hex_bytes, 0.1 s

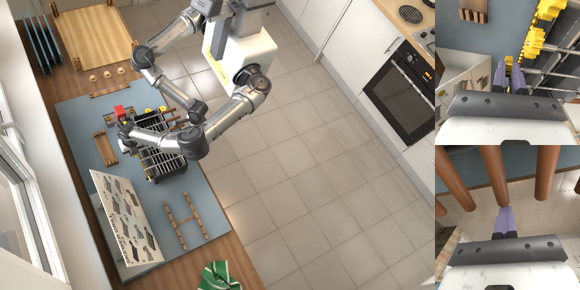R 121 1484 873, 0 100 0, -47 0 89, 0. L -161 1467 726, 0 100 0, 88 0 47, 11. Base. Camera 2454, 14 87 47, 99 -16 0

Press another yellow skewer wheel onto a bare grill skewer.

800800800800800800FEB800800800800800800FED800800800
